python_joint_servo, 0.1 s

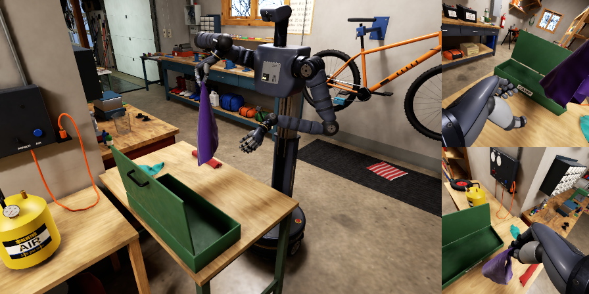R joints 114 17 -94 93 75 -103 136, 581 -52 602, 27 21 -94, 50 -86 -5, 0, tips 16 42 125, 23 52 126, 4 50 125, -13 47 122, -28 49 109. L joints -5 28 -46 125 -37 -62 128, 436 79 272, 58 -57 -58, -70 -71 0, 57, tips 15 -11 125, 21 -82 125, 4 -83 125, -13 -83 121, -28 -85 109. Torso joints 937. Base. Camera 1371 953 926, -59 -66 -46, -74 68 -2
right.servo_j([1.988, 0.304, -1.642, 1.616, 1.315, -1.801, 2.382])
right.gripper.move(0.000)
right.move_thumb(0.016, 0.042, 0.125)
right.move_index(0.023, 0.052, 0.126)
right.move_middle(0.004, 0.050, 0.125)
right.move_ring(-0.013, 0.047, 0.122)
right.move_little(-0.028, 0.049, 0.109)
left.servo_j([-0.095, 0.491, -0.809, 2.180, -0.641, -1.088, 2.231])
left.gripper.move(0.057)
left.move_thumb(0.015, -0.011, 0.125)
left.move_index(0.021, -0.082, 0.125)
left.move_middle(0.004, -0.083, 0.125)
left.move_ring(-0.013, -0.083, 0.121)
left.move_little(-0.028, -0.085, 0.109)
torso.move(0.937)
base.move(0.000, 0.000, 0.000)

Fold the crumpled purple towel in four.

right.move_thumb(0.019, 0.075, 0.108)
right.move_index(0.019, 0.032, 0.117)
right.move_middle(0.005, 0.041, 0.121)
right.move_ring(-0.013, 0.048, 0.122)
left.move_index(0.021, -0.083, 0.125)
